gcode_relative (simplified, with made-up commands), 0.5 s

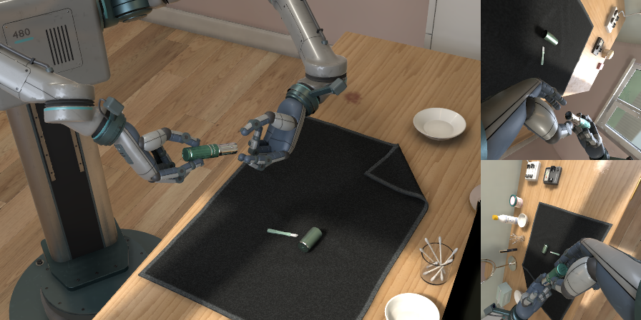R 600 139 194, -1 98 -20, 51 -17 -84, 17, tips 16 32 122, 23 65 123, 6 63 123, -8 29 64, -17 30 57. L 590 245 164, 12 -96 26, -36 20 91, 33, tips 15 -23 122, 24 -72 123, 6 -72 123, -8 -31 76, -18 -31 67. Camera 1524 -170 961, -71 30 -63, 43 90 -5

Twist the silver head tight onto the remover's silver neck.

T1 G91 G1 X-1.7 Y-4.6 Z-6.0 A6.2 B3.7 C-6.8 S0.9
T1 M100 (thumb) 0.7 8.4 -3.0
T1 M100 (index) -1.0 -3.7 -1.1
T1 M100 (middle) 0.1 -4.8 -2.2
T2 G91 G1 X20.9 Y17.2 Z-15.0 A17.1 B-4.6 C-6.9 S33.9
T2 M100 (little) -0.1 -0.4 0.5
